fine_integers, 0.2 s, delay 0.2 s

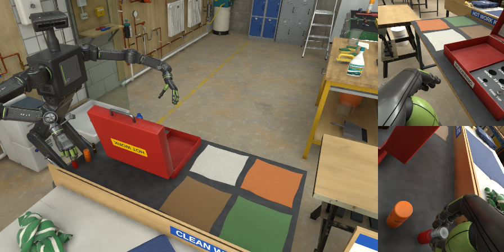R 347 -416 73, 0 0 -100, 90 -43 0, 15, tips 15 30 124, 24 59 125, 6 62 126, -10 40 59, -21 40 54. L 641 187 149, -19 -58 -79, -96 29 2, 96, tips 15 12 123, 21 -106 124, 4 -106 125, -13 -107 122, -28 -104 102. Base. Camera 1242 -1271 996, -24 79 -56, 95 30 1
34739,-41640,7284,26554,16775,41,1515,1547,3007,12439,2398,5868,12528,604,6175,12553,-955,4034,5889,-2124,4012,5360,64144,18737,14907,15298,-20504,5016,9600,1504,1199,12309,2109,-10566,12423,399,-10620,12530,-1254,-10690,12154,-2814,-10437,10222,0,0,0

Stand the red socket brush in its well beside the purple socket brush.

34737,-41623,7529,26554,16773,43,46,1644,4087,12122,2282,5417,12416,593,5696,12355,-1054,4186,5594,-2137,4156,5094,64136,18767,14910,15293,-20498,5026,9600,1504,1198,12309,2109,-10565,12424,399,-10619,12530,-1254,-10690,12154,-2814,-10437,10222,13,11,4
